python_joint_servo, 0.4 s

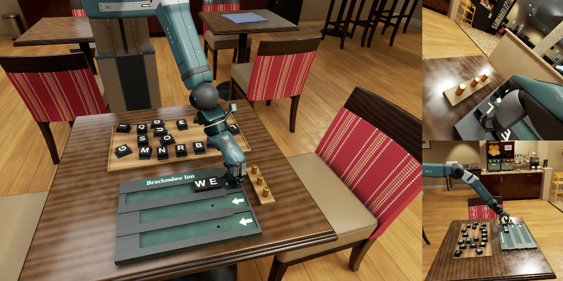R joints -17 87 56 -1 8, 722 228 800, -1 9 -100, 98 19 0, 22, tips 16 21 124, 15 73 125, 7 45 65. Torso joints 805. Camera 1182 -1 1328, -74 25 -62, 32 95 1
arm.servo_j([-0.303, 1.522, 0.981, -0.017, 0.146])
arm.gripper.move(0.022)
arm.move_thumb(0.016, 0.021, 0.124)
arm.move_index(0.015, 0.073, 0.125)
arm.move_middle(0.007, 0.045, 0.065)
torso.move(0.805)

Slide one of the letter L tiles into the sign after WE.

arm.servo_j([-0.300, 1.557, 0.877, 0.130, 0.125])
arm.gripper.move(0.008)
arm.move_thumb(0.016, 0.027, 0.123)
arm.move_index(0.015, 0.068, 0.124)
